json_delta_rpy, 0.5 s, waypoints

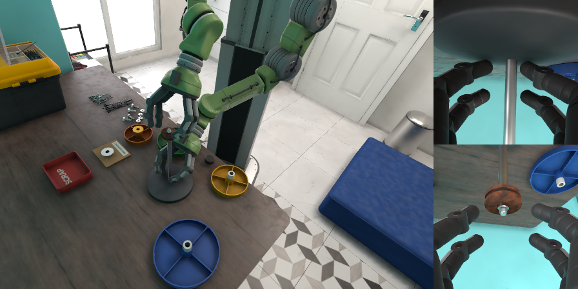R 560 -19 247, 59 -3 -81, 6 100 0, 53, tips 18 -35 147, 18 35 147, -18 34 146, -18 -34 146. L 553 -26 46, 84 -9 -53, 10 99 -1, 27, tips 18 22 145, 18 -21 145, -18 -25 146, -18 25 146. Base. Camera 932 227 632, -69 -21 -69, -40 91 12

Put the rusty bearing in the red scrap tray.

{"right": {"position": {"x": 2.0, "y": -0.1, "z": -6.0}, "rotation": {"roll": 0.0, "pitch": 0.0, "yaw": 4.5}, "thumb": {"thumb_x": 0.0, "thumb_y": -0.2, "thumb_z": -0.6}, "index": {"index_x": 0.0, "index_y": 0.5, "index_z": -0.7}, "middle": {"middle_x": 0.0, "middle_y": 0.2, "middle_z": 0.0}, "ring": {"ring_x": 0.0, "ring_y": 0.6, "ring_z": -0.1}}, "left": {"position": {"x": -2.1, "y": 3.4, "z": -12.8}, "rotation": {"roll": 0.2, "pitch": 0.8, "yaw": -0.2}, "grip": 0.28, "thumb": {"thumb_x": 0.9, "thumb_y": 3.8, "thumb_z": 1.7}, "index": {"index_x": 0.0, "index_y": -4.1, "index_z": 1.1}, "middle": {"middle_x": 0.0, "middle_y": -0.1, "middle_z": -0.1}, "ring": {"ring_x": 0.0, "ring_y": 0.1, "ring_z": -0.1}}}
